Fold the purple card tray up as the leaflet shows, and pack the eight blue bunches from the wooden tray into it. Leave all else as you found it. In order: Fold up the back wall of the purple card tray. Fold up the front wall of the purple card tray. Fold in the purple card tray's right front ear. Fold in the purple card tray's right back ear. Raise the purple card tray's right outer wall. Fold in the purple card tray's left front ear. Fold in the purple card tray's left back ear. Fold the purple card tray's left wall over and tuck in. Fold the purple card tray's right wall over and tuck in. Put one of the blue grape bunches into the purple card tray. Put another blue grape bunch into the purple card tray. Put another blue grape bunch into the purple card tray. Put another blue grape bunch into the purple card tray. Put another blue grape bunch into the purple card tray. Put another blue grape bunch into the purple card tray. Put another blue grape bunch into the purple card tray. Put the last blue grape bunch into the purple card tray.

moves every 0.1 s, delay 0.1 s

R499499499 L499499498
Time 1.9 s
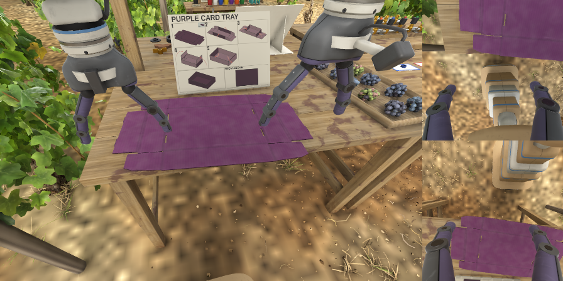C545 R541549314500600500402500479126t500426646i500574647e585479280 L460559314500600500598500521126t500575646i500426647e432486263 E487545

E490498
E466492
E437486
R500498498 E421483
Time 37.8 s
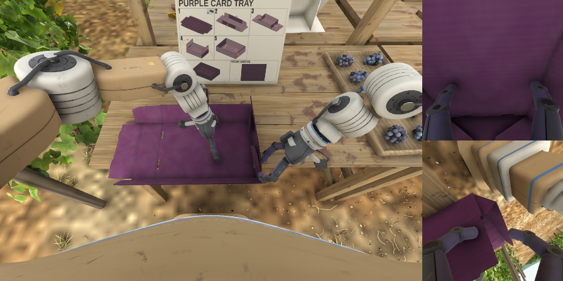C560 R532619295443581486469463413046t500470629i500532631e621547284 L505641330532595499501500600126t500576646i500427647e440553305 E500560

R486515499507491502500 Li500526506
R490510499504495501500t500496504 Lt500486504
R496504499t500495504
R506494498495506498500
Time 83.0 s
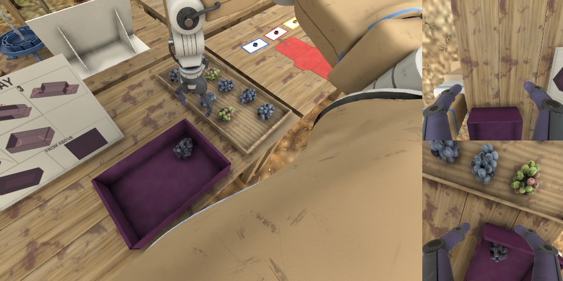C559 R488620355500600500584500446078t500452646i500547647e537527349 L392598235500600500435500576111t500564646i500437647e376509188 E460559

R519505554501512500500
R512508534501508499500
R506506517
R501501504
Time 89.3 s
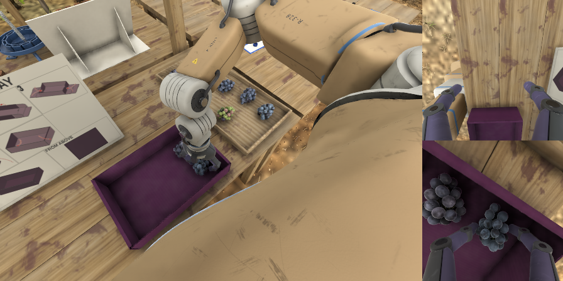C559 R492638308500600501594500467050t500467646i500534646e520541343 L392598235500600500435500576111t500564646i500437647e376509188 E460559

R502471501t500496500i500504500
R508458511500501500500t500488500i500510500
R517454526500504500500t500486500i500512500e535459513
R529469547500507500500t500490500i500509500e558467517
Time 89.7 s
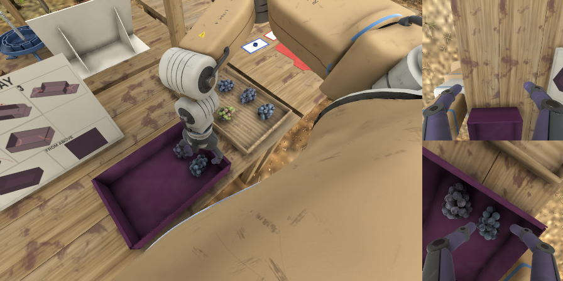C559 R495623313499600501593501465071t500456646i500543647e528528347 L392599235500600500435500576111t500564646i500437647e376509189 E460559

R539488565499509500500i500504500e574485515
R545498573499511499500e579500510
R545499573500511499500e569506502
R545499573501511499500
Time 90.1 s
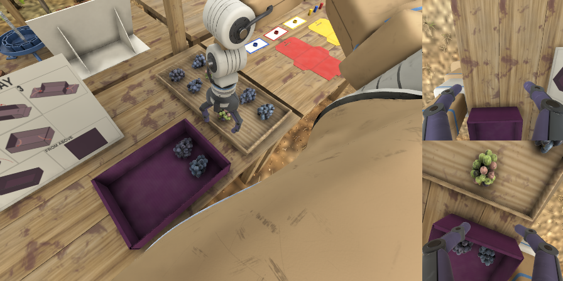C559 R510620338500600499588500453078t500452646i500547647e552524350 L392598235500600500435500576111t500564646i500437647e376509188 E460559

R546498575501511500500
R546499575501511500500
R544500571502511499500
R534504556502508499500
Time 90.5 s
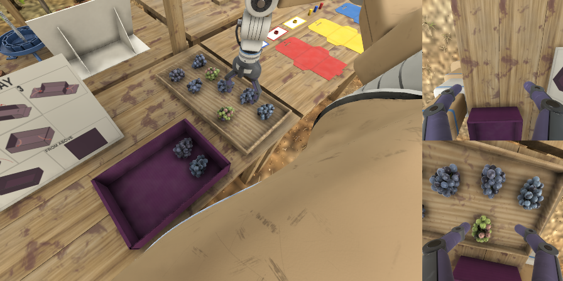C559 R530620370499600499579500439078t500452646i500547647e572527348 L392598235500600500435500576111t500564646i500437647e376509188 E460559

R523508538502505499500
R511506519502503499500
R503501506
hold
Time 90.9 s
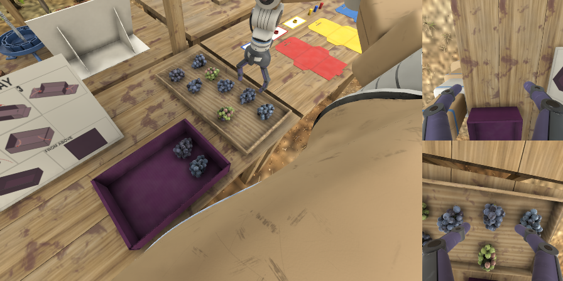C559 R539623384500600500575500434078t500452646i500547647e572529348 L392598235500600500435500576111t500564646i500437647e376509188 E460559

hold
hold
hold
R499499498
R498499497
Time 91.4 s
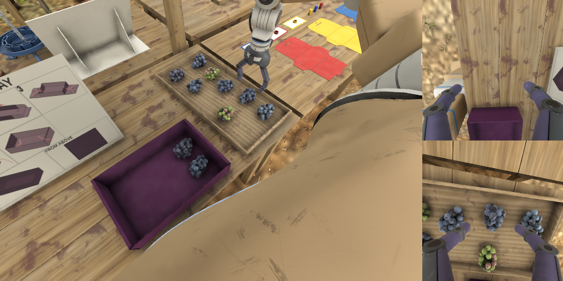C559 R538623384500600500575500434078t500452646i500547647e572529348 L392598235500600500435500576111t500564646i500437647e376509188 E460559

hold
hold
R500498499
hold
R500506498t500506500i500495500
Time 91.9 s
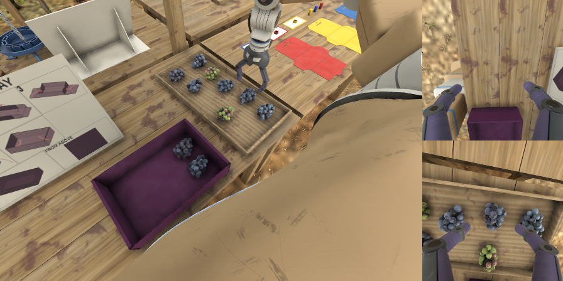C559 R538623384500600500575500434078t500452646i500547647e571529348 L392598235500600500435500576111t500564646i500437647e376509188 E460559

R499521495
R499532495
R500533497t500504500i500495500
R501525498t500504500i500495500
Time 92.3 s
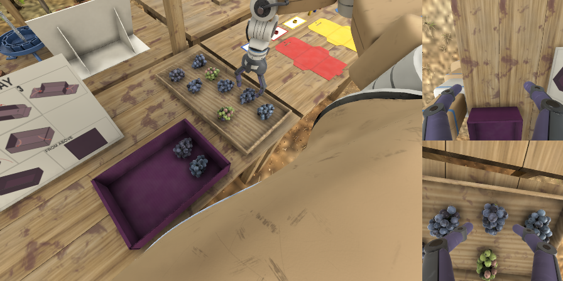C559 R537631383500600500575500434069t500458646i500543647e570533349 L392598235500600500435500576111t500564646i500437647e376509188 E460559

R500511498t500504500i500495500
R500502498t500505500i500495500
Rt500505500i500495500
Rt500505500i500495500
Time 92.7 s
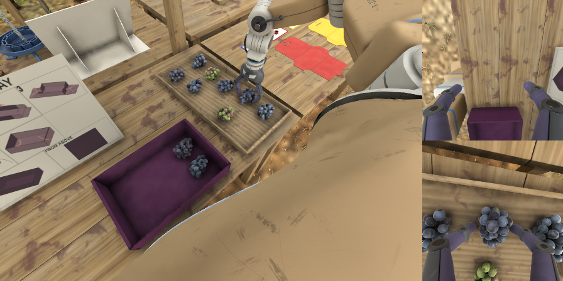C559 R537638383500600500575500434057t500463646i500537647e568537349 L392598235500600500435500576111t500564646i500437647e376509188 E460559

Rt500505500i500495500
Rt500505500i500495500
Rt500501500i500498500
Rt500504499i500493499
Rt500506498i500488497
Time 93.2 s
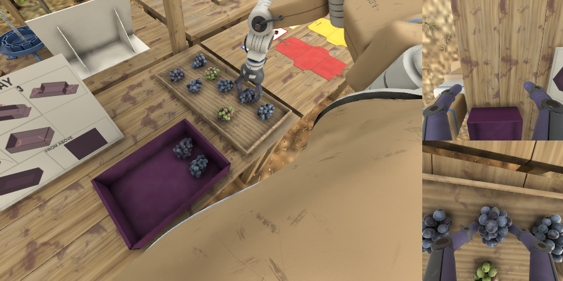C559 R537638383500600500575500434050t500468646i500534647e568537349 L392598235500600500435500576111t500564646i500437647e376509188 E460559

hold
Rt500508499i500489498
Rt500508499
R501498499
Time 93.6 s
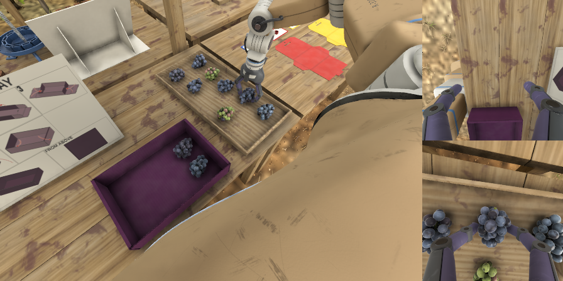C559 R537638383500600500575500434046t500469646i500531646e568537349 L392598235500600500435500576111t500564646i500437647e376509188 E460559

hold
hold
hold
R501479498
R500460497
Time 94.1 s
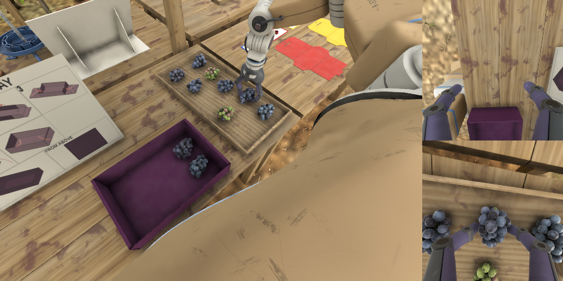C559 R537638383500600500575500434046t500469646i500531646e568537349 L392598235500600500435500576111t500564646i500437647e376509188 E460559

R495449491500503500500
R487447481499507500500
R472462461499515500500
R459482442500522499500e486489503
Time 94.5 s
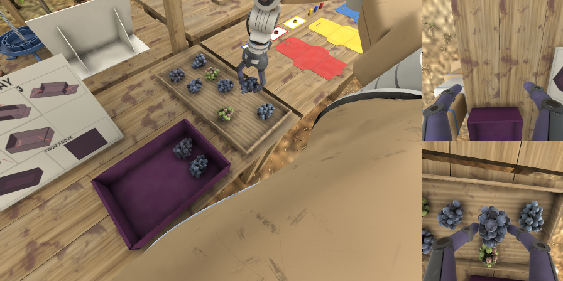C559 R533617377499600501569501428046t500469646i500531646e574528347 L392598235500600500435500576111t500564646i500437647e376509188 E460559

R453494432500526499500e473491506
R449497429499527500500e459490507
R451499430498527500500e447489505
R450499428499528501500e435492501
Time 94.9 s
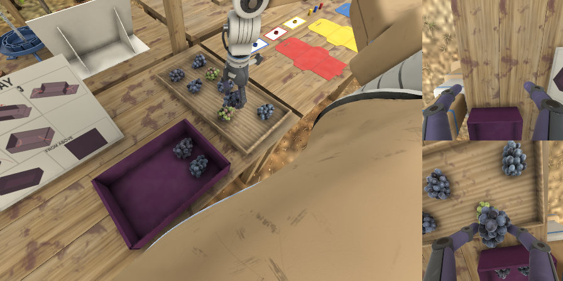C559 R516615354500600502543501410046t500469646i500531646e564525349 L392599235500600500435500576111t500564646i500437647e376509188 E460559

R451499428499528501500e430498496
R451499429498527501500e424495486
R451499428498527500500e420492475
R454501431499526500500e425500468
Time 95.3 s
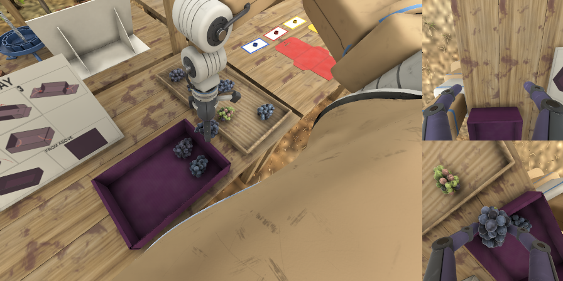C559 R494615324500600501503501400046t500469646i500531646e534521347 L392598235500600500435500576111t500564646i500437647e376509188 E460559

R461514441499523501500e439515469
R470529454499518501500e452527471
R484541475499510501500
R496544492
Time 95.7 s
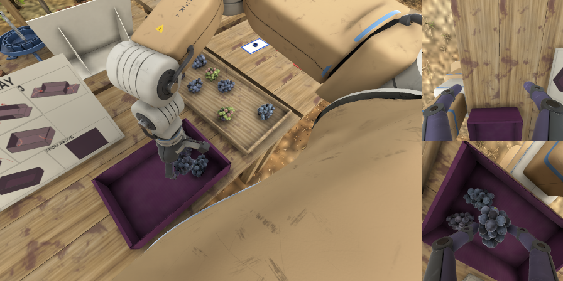C559 R477622300501600501470501405046t500469646i500531646e507526334 L392599235500600500435500576111t500564646i500437647e376509189 E460559

R501538499499501501500e498534499
R502526501e501525500
R502511501
R502503500
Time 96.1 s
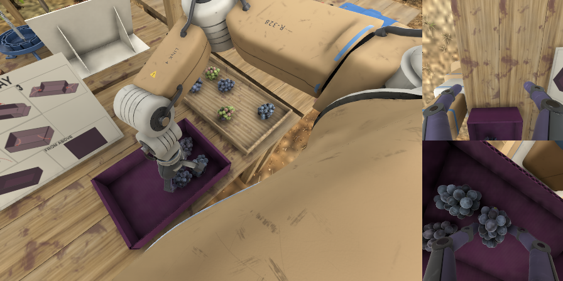C559 R475638297501600500467500406046t500469646i500531646e504540332 L392598235500600500435500576111t500564646i500437647e376509188 E460559

hold
hold
hold
hold
R502499501
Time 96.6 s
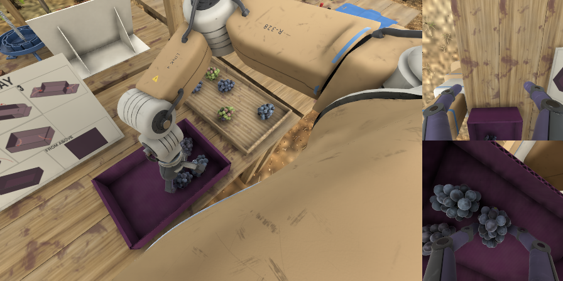C559 R475638297500600500467500406046t500469646i500531646e504540332 L392598235500600500435500576111t500564646i500437647e376509189 E460559

hold
hold
R502499500
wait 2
R502498500t500503499i500495499
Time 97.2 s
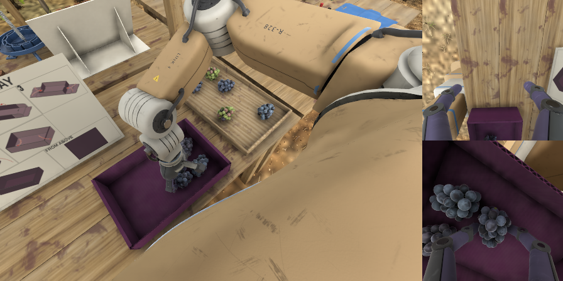C559 R475638298500600500467500406045t500469646i500531646e504540333 L392598235500600500435500576111t500564646i500437647e376509189 E460559

R502496500t500499500i500499500
R501486500t500498500i500502500
R502473501500499500500t500496500i500504500
R509460506500496499500t500489500i500511500
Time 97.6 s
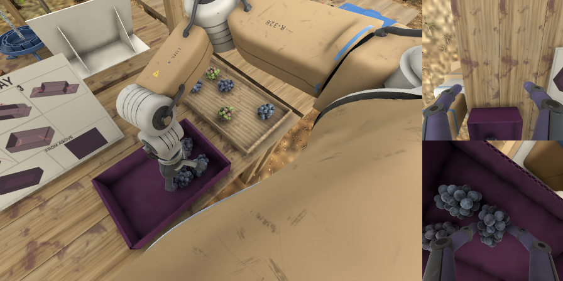C559 R476634298500600500467500406049t500467646i500533647e504539333 L392598235500600500435500576111t500564646i500437647e376509189 E460559

R519455514500492498500t500485500i500514500
R536468530499484497500
R552485546499476496500
R560496552499473495500e562489529
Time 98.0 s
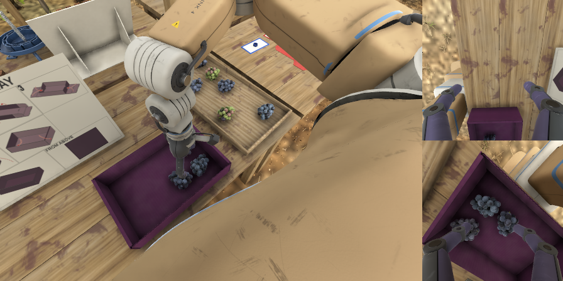C559 R487620307503600500484500401076t500453646i500546647e514526340 L392598236500600500435500576111t500564646i500437647e376509189 E460559

R562498553499472494500e565491523
R562499552499472494500e565495515
R562499552499472494500e566497509
R561499552499471495500e564499502
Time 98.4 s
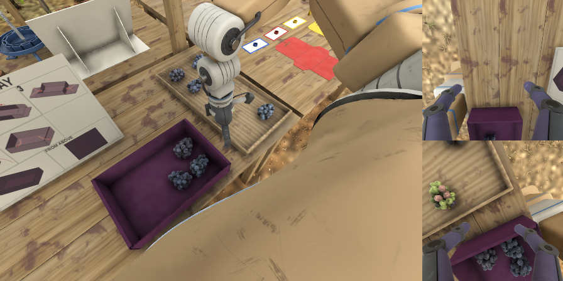C559 R516620333511599501530497405078t500452646i500547647e550523350 L392598235500600500435500576111t500564646i500437647e376509188 E460559

R561499552500471495500
R562499553500471494500
R558500550500473494500
R548505540500478495500
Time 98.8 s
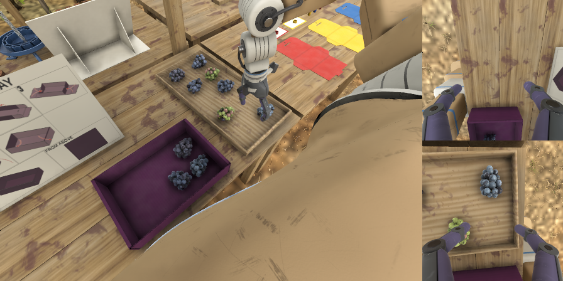C559 R539620352516599504563493422079t500452646i500547647e570524348 L392598235500600500435500576111t500564646i500437647e376509188 E460559

R535509530501484496500
R519507516501491498500
hold
hold
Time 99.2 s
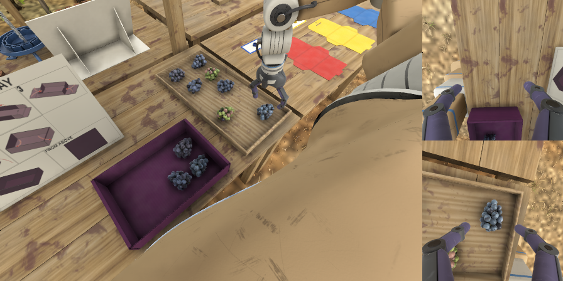C559 R551623362518598506577490437079t500452646i500547647e581527344 L392598235500600500435500576111t500564646i500437647e375509188 E460559

R500498499
R500501500501501500500t500505500i500495500
R501515501501506500500
R503529501500511500500i500495500
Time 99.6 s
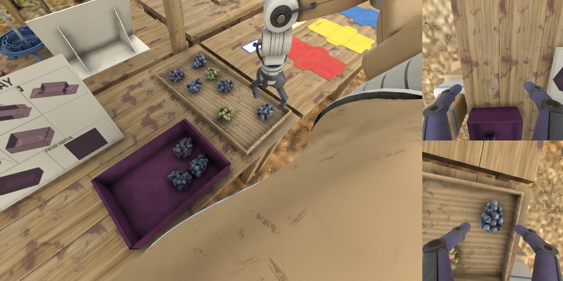C559 R551624363519598507575490435074t500454646i500545647e581528345 L392598235500600500435500576111t500564646i500437647e376509188 E460559

R505533501500508500500t500504500i500495500e492520505
R505529500t500504500i500495500e498523501 Le500501501
R504517499501501500500t500504500i500495500
Rt500505500i500495500
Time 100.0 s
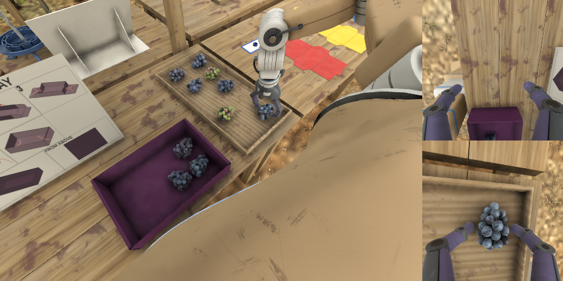C559 R553638363520598505569489428063t500459646i500539647e579535346 L392598235500600500435500576111t500564646i500437647e376509188 E460559

Rt500505500i500495500
R500498499t500505500i500495500
Rt500505500i500495500
Rt500505500i500495500
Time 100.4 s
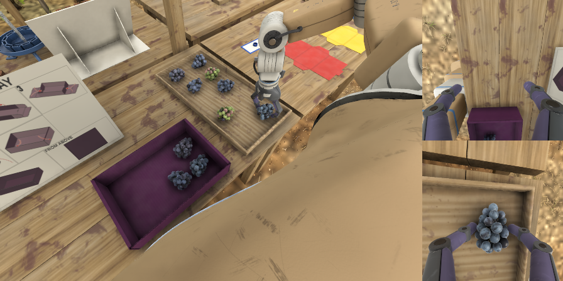C559 R553638363520598505569490428052t500465646i500534647e579536346 L392598235500600500435500576111t500564646i500437647e376509188 E460559

Rt500501500i500498500
Rt500504499i500493499
Rt500507498i500489497
Ri500490498
Rt500508499i500489498
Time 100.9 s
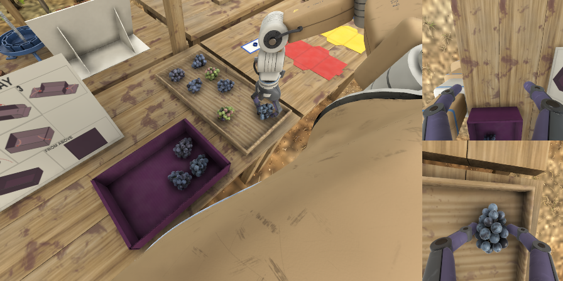C559 R553638363520598505569490428048t500467646i500532646e579536346 L392598235500600500435500576111t500564646i500437647e376509188 E460559

hold
R499498498t500507499
hold
R499498498
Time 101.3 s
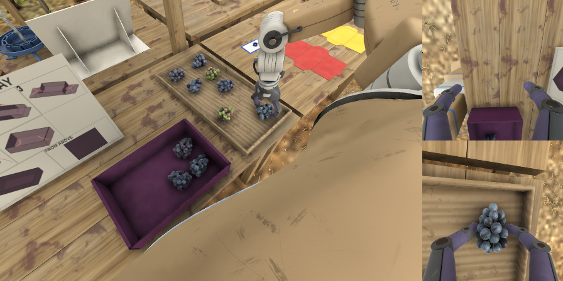C559 R553638363520598505569490428047t500468646i500531646e579536346 L392598235500600500435500576111t500564646i500437647e376509188 E460559

hold
hold
hold
R500480499
R499461498
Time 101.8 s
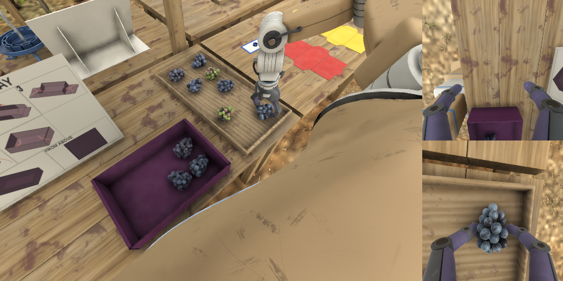C559 R553638363520598505569490428047t500468646i500531646e578536346 L392598235500600500435500576111t500564646i500437647e376509188 E460559

R493449494500502501500
R483448488499506501500e496474500
R461463476499512501500e468470509
R441482463499518501500e446475514
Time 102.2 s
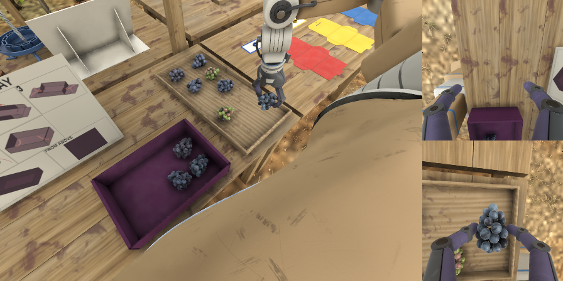C559 R549619361518598504566491425046t500468646i500531646e581528344 L392598235500600500435500576111t500564646i500437647e375509188 E460559

R431493456499521502500e432479511
R429498454499523503500e431486506
R431498454498522503500e434495501
R430499453498522503500e433502496
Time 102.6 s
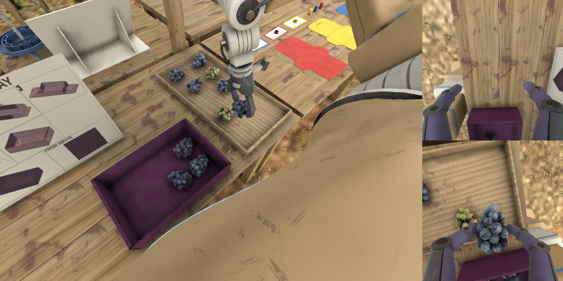C559 R522615345516599500542493410046t500468646i500531646e557519349 L392598235500600500435500576111t500564646i500437647e376509188 E460559

R431499454499522504500e437505490
R429499454499523504500e439506485
R431499455498522504500
R430499454498522504500
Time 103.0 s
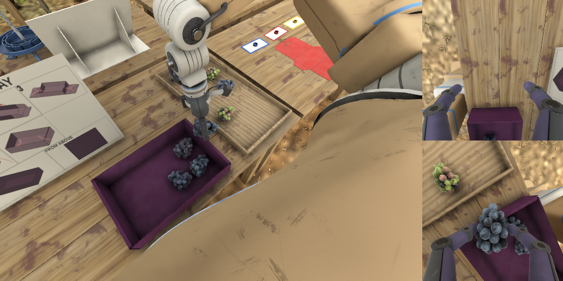C559 R492615326511599494511493401046t500468646i500531646e529520345 L392598235500600500435500576111t500564646i500437647e376509188 E460559

R430499454499522504500
R433501456499521504500
R443514462499518504500
R457529472500514503500
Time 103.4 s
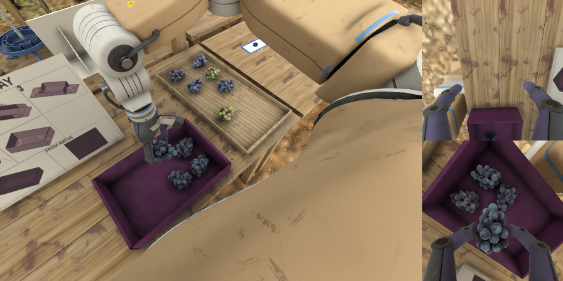C559 R458616305504599489476490403046t500468646i500531646e500528328 L392598235500600500435500576111t500564646i500437647e376509189 E460559

R478540486500507502500
R493545495500503502500
R500537500
R501524501
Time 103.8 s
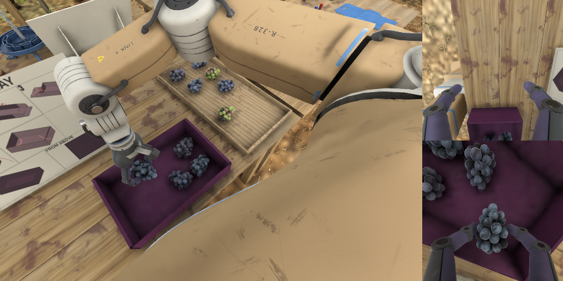C559 R449631299502599489467490406046t500468646i500531646e495538323 L392598236500600500435500576111t500564646i500437647e377509189 E460559

R502512501
hold
hold
hold
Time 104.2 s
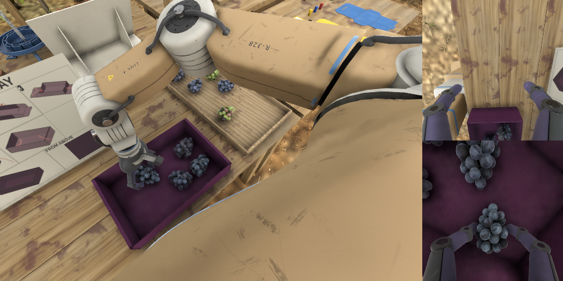C559 R449638299500599489467490406046t500468646i500531646e495543322 L392598235500600500435500576111t500564646i500437647e376509189 E460559

hold
hold
R503499501
hold
hold
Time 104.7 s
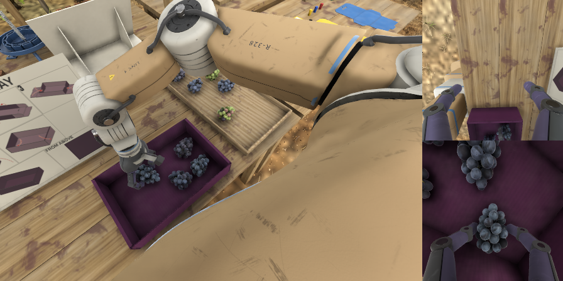C559 R450638300500599489467490406046t500468646i500531646e495543322 L392598235500600500435500576111t500564646i500437647e376509189 E460559

hold
Rt500504499i500495499
R502496500t500501500i500499500
R502485500t500498500i500502500
R503472501t500496500i500504500
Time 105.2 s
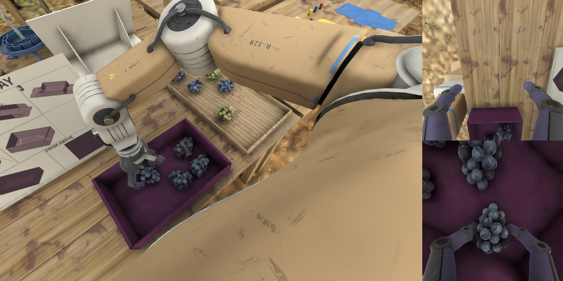C559 R450636300500599489467490406049t500467646i500533647e495541323 L392598235500600500435500576111t500564646i500437647e376509189 E460559

R508459509501499501500t500491500i500509500
R516454520501497501500t500485500i500514500
R530467540502494502500t500488500
R542486558504492503500e546482539
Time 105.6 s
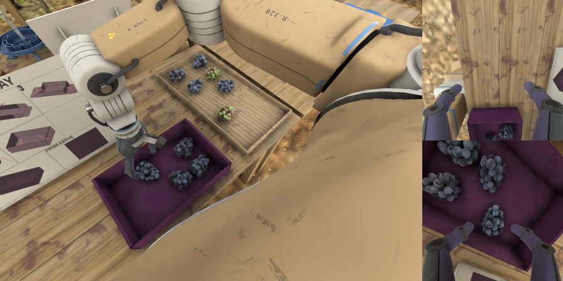C559 R454621306499600491470491405071t500455646i500543647e500532329 L392598236500600500435500576111t500564646i500437647e377509189 E460559

R549496567504492503500e553488537
R549498567504492503500e555493531
R548499567505491503500e556494525
R549500566505491503500e554495518
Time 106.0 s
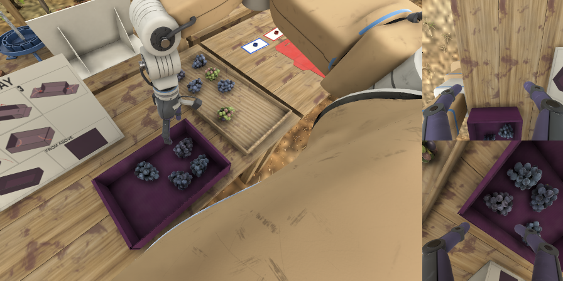C559 R476620338494600497484496401079t500451646i500547647e529526346 L392598235500600500435500576111t500564646i500437647e376509188 E460559

R549499566505492503500
R549499568505492503500
R548499567505491504500
R549499567505491504500
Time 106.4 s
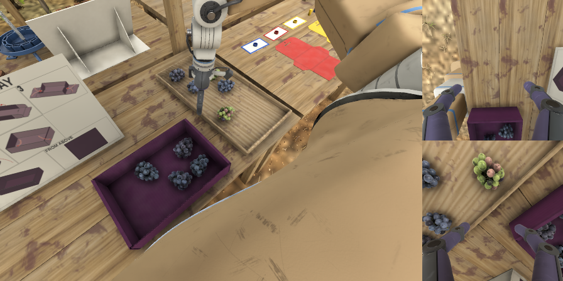C559 R497620367488599502497502400079t500451646i500547647e552526350 L392598235500600500435500576111t500564646i500437647e376509188 E460559

R548498566506491503500
R545499564506491503500
R538504553505493503500e508514500
R527509537504495502500e500517501
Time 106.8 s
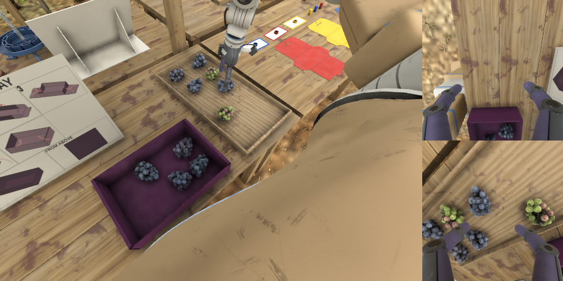C559 R514620391483598507507508401079t500451646i500547647e561527350 L392598235500600500435500576111t500564646i500437647e376509188 E460559

R514507518
R503501505
hold
hold
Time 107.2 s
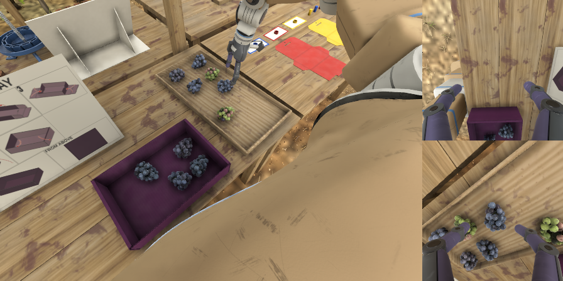C559 R520623398482598508510510401079t500451646i500547647e561532350 L392598235500600500435500576111t500564646i500437647e376510188 E460559

hold
hold
R499499497
R498499496
hold
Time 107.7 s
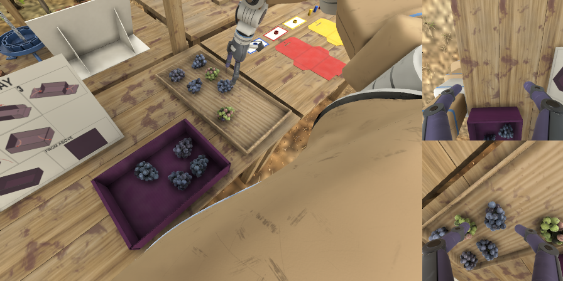C559 R519623398482598509510511401079t500451646i500547647e561532350 L392598235500600500435500576111t500564646i500437647e376509188 E460559

R500498498
hold
hold
R493503497502493492500t500506500i500495500
R487509495503486485500
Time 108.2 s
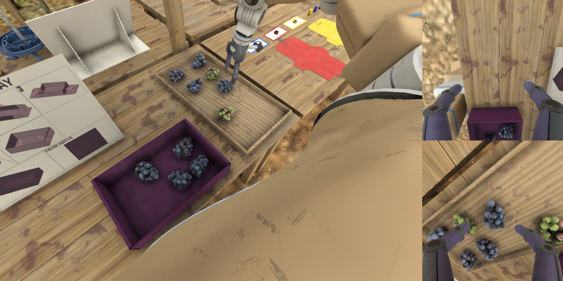C559 R519623398483598509511511401079t500451646i500547647e561532350 L392598235500600500435500576111t500564646i500437647e376510188 E460559

R488519496503488487500i500495500e460515500
R493527499502494493500t500502500i500495500
R499528500t500504500i500495500
R500523501t500504500i500495500
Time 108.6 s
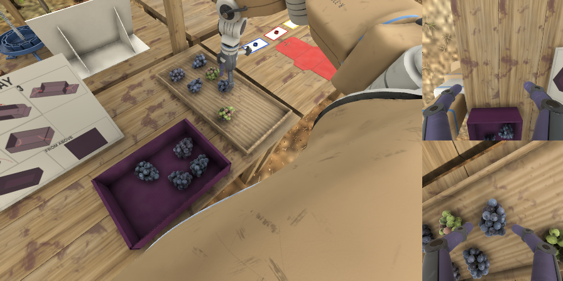C559 R515633397498599510527510404067t500457646i500541647e547536351 L392598235500600500435500576111t500564646i500437647e376509188 E460559

R501513500t500505500i500495500
Rt500505500i500495500
Rt500505500i500495500
Rt500501500i500499500
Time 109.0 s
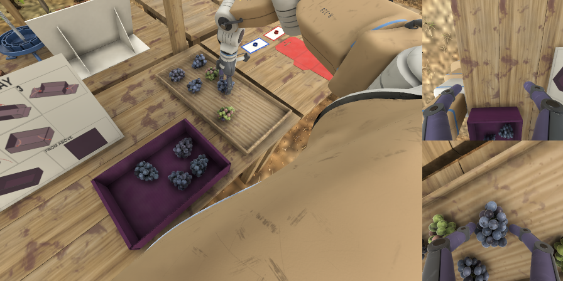C559 R515638398497599510527511404056t500463646i500536647e544541350 L392598235500600500435500576111t500564646i500437647e376509188 E460559

Rt500503499i500495499
Rt500507498i500489498
Rt500507499
Rt500507499i500489498
hold
